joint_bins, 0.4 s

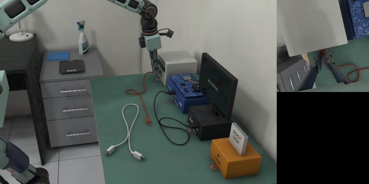R joints -23 57 -16 62 20 51 10, 705 196 57, 20 10 -97, -8 -99 -12, 10. Torso joints 364. Base. Camera 272 -929 587, 26 84 -47, 96 -30 1

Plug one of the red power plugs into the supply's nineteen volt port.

111 139 110 109 111 145 149 0 128 128 128 128
